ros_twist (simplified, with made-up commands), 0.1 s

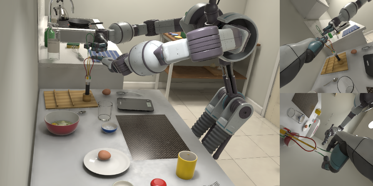R 732 -176 339, 75 66 -2, -66 75 3, 12, tips 25 34 133, 26 79 136, 9 55 82. L 660 36 240, 21 -43 -88, -37 80 -48, 35, tips 73 -128 92, 38 -177 119, 6 -190 125. Base. Camera 853 1611 808, -23 -90 -37, -97 20 11

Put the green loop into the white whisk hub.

right_twist: {linear: {x: 0.006, y: 0.001, z: -0.103}, angular: {x: 0.00, y: 0.00, z: 0.00}}
right_gripper: {position: 0.010}
right_thumb: {thumb_x: 0.000, thumb_y: 0.000, thumb_z: 0.000}
right_index: {index_x: 0.000, index_y: 0.000, index_z: 0.000}
right_middle: {middle_x: 0.000, middle_y: -0.001, middle_z: 0.010}
left_twist: {linear: {x: 0.000, y: 0.000, z: 0.000}, angular: {x: 0.00, y: 0.00, z: 0.00}}
left_gripper: {position: 0.035}
left_thumb: {thumb_x: 0.000, thumb_y: 0.000, thumb_z: 0.000}
left_index: {index_x: 0.000, index_y: 0.000, index_z: 0.000}
left_middle: {middle_x: 0.000, middle_y: 0.000, middle_z: 0.000}
cmd_vel: {linear: {x: 0.000, y: 0.000}, angular: {z: 0.00}}
